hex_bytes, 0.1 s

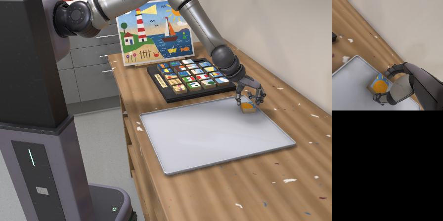R 252 574 1012, 0 100 0, 100 0 7, 50, tips 13 8 104, 20 71 105, 5 71 105, -9 34 55. Base. Camera 610, -3 51 86, 100 5 0

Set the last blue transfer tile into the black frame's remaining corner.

7FC8028098008008005E1800800800800800800800800800800800800800800800
